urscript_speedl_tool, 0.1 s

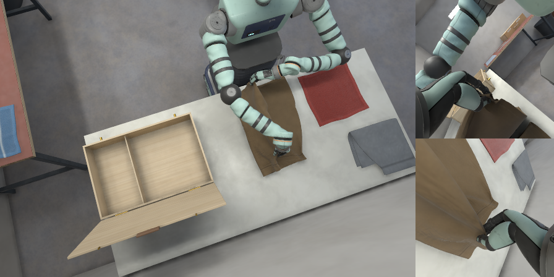R 343 1324 197, -39 86 -33, 90 42 5, 0, tips 14 35 103, 18 45 104, 7 49 105. L 234 1271 553, -41 91 -10, 88 42 21, 0, tips 11 -38 102, 18 -45 105, 1 -45 104. Base. Camera 2243, 1 98 20, 100 -1 0

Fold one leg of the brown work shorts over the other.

speedl(in_tool([0.000, 0.009, -0.005, 0.00, 0.00, 0.00]), a=5) # right
rq_move(255) # right
set_thumb([0.000, 0.000, 0.000]) # right
set_index([0.000, 0.000, 0.000]) # right
set_middle([0.000, 0.000, 0.000]) # right
speedl(in_tool([0.000, 0.010, -0.005, 0.00, 0.00, 0.00]), a=5) # left
rq_move(255) # left
set_thumb([0.000, 0.000, 0.000]) # left
set_index([0.000, 0.000, 0.000]) # left
set_middle([0.000, 0.000, 0.000]) # left
set_base([-0.002, 0.247, 0.00])
